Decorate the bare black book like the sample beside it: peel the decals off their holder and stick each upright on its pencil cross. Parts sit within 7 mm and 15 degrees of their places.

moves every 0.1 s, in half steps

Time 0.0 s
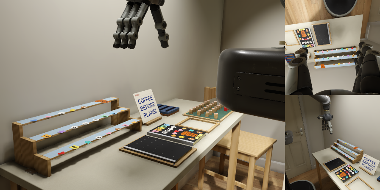C512 R502501453500600500431500428153t500408676i530590678m500590678r470590678e553385383

hold
B505500500
B517500500
B528500500
B529500500
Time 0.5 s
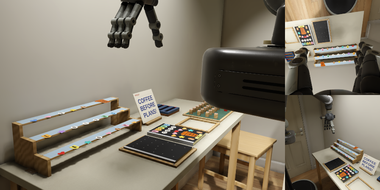C512 R496501459500600500431500428153t500408676i530590678m500590678r470590678e549385387

B518500500
hold
hold
hold
hold
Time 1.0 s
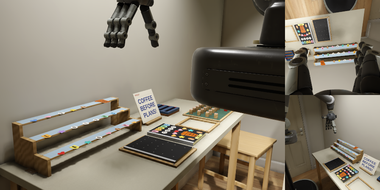C512 R494501461500600500431500428153t500408676i530590678m500590678r470590678e545385390

hold
hold
hold
hold
hold
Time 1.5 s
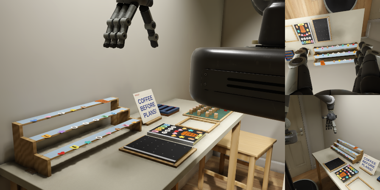C512 R494501461500600500431500428153t500408676i530590678m500590678r470590678e545385390

Ri500503499r500503499
Ri500513494r500513494
Ri500520490r500520490
Ri500528482r500528482
Ri500522485r500522485
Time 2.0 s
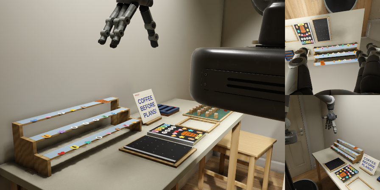C512 R494501461500600500431500428153t500407676i530613666m500590678r470613666e545385390

Ri500515489r500515489
Ri500508494r500508494
hold
Rt500501500m500499500
R498512512t500509500m500491500
R497530528501498502500t500512500m500488500
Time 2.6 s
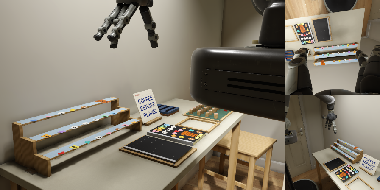C512 R494502462500600500431500428153t500410676i530623658m500588679r470625657e545385392

R493550544501496502500t500511500m500489500
R491564556503496503500t500509499m500490499
R492572562504494505500t500508499m500489499
R493576560504494505500t500507500m500489500
R493578560504494505500t500507500m500488500
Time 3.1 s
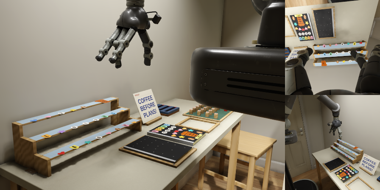C512 R492519477497600502434500425121t500425676i530623658m500569678r470625657e540394408

R492578558505494507500t500507500m500488500
R491580554505492507500t500507500m500488500
R492582551507492506500t500508500m500488500
R493584551507494506500t500508499m500488499
R494586548504494505500t500509500m500488495
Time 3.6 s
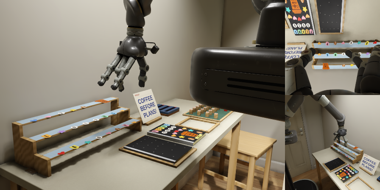C512 R490542492493600505439499421094t500434676i530623658m500551678r470625657e536409426

R494586542504494505500t500510500m500488489
R494586537506494504500t500510500m500487483
R496580530506494504500t500510500m500489487
R498572520504496505500t500509499m500490492
R499560513t500511493m500490498
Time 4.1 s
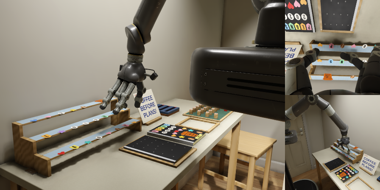C512 R489565501490599507443500418062t500447676i530623658m500532661r470625657e534426439

R499548507t500512488m500489499
R499536503503498501500t500512485m500495500
R498522501t500513487m500495500
R500512500t500510492m500498500
Rt500508496
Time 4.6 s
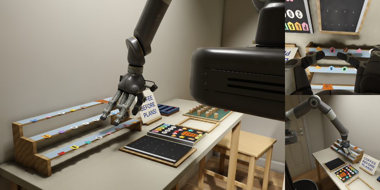C512 R488574502489599508444500417033t500467658i530623658m500522660r470625657e533432442

Rt500505499
Rt500505501
Rt500502501
Rt500505499i500499500m500494497r500498502
Rt500504500i500501499m500499500r500500499
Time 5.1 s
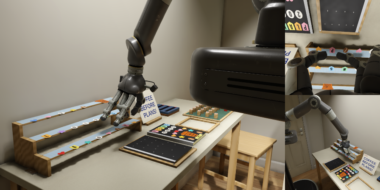C512 R488574502489599508444500417025t500472658i530623659m500521659r470625657e533432442

Rt500504499i500501499m500494498r500499501
Rt500500501i500504496m500503502r500500499
R499510503t500501500i500505496r500504497
R493526505r500503497
R492540506
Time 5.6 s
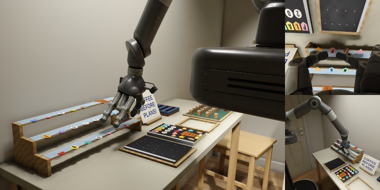C512 R488577503489599508444500417022t500475658i530623658m500521660r470624658e532435443

R492546506t500501500i500501499r500501499
R494538502
R498528501
R500516500
hold
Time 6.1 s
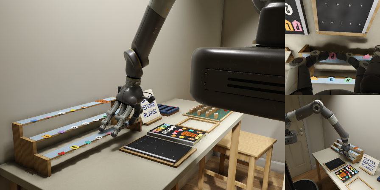C512 R486585504489599508444500417022t500476657i530625657m500521659r470625657e531442445

hold
Rt500505501m500496501
hold
Rm500496501
Rt500503500m500500501
Rt500499499i500499501m500498499r500499501
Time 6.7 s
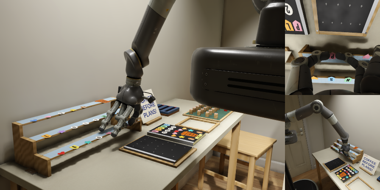C512 R487585504488599508444500417015t500480658i530625657m500519660r470625657e531442445

Rt500501498i500494505m500495497r500493506
Ri500493506m500494497
Rt500502499i500493506m500494498r500493506
Ri500492506r500492506
R502502499i500492506r500492506
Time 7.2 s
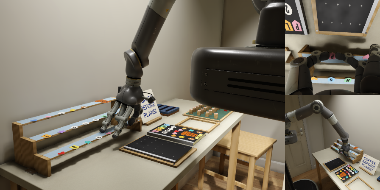C512 R486586504488599508444500417015t500479657i530615665m500518659r470617663e531442445

R502500499i500492506r500492506
R500498500t500503499i500492505r500492506
R500496500t500504499i500492505r500492505
R503492501i500495503r500492505
R503490501i500495503r500492505
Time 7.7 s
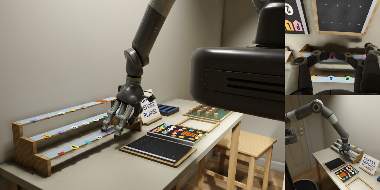C512 R487584504488599508444500417015t500480658i530605672m500517659r470609669e531441445

R500486500i500496502m500495498r500492505
R499484498t500502499i500499500m500497499
Ri500502499r500498501
R500498500i500503498r500501499
Ri500503498r500502498
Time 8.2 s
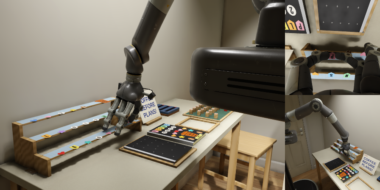C512 R487582504489599508444500417015t500480658i530604672m500517660r470604672e531439444

hold
R500496496i500503498r500503498
R506482482497500499500i500504498m500497499r500504498
R512474462i500504498r500504498
R521484432496500500500i500503498r500503498
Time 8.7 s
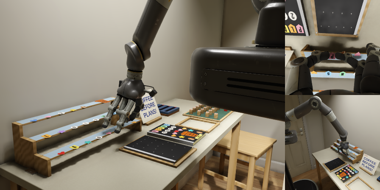C512 R488578497489599507444499417015t500480658i530609669m500517660r470608669e532434443

R529506409495500498500r500502499e499460478
R530530407495500498500e489480485
R524550418493500499500
R515560444492500497500
R510560467i500501499r500501499
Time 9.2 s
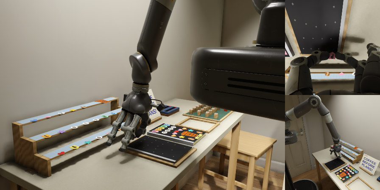C512 R494590477491600501444496417015t500480658i530610668m500517660r470610668e530432440

R504546485496500500500i500502499
R501530497
R501514502r500501499
R500504500499500498500r500501499
hold
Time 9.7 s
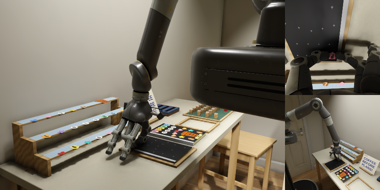C512 R495595475491600499444495417015t500480658i530612667m500518660r470611667e529437443

R500500500
Rt500501500i500500499m500498499
Rt500501500i500500499m500499500
Rt500499500i500501500m500501500
Rt500497500i500501500m500503500
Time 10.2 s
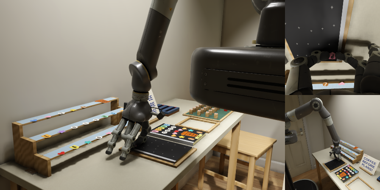C512 R495595475492600500444495417015t500480658i530613666m500518660r470612667e529437443

hold
Rt500497500
hold
Rt500498500
hold
R500492500
R497486497
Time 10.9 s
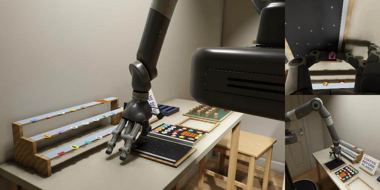C512 R495595475491600500444495417021t500476657i530612667m500521660r470612667e529437443

R483490490493498499500t500500501i500506496m500501500r500505496
R473500483488498497500i500509493r500509494
R481510491i500509492r500509493
R494514496r500507494
R502512499i500505496r500504496
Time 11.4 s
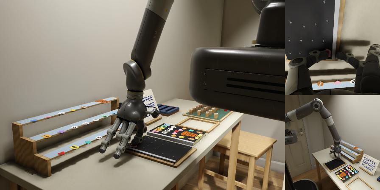C512 R491595473493600494445491417022t500476658i530618663m500521660r470621660e527439443

R502510499
Rt500500501
Ri500505496
Rt500499502
hold
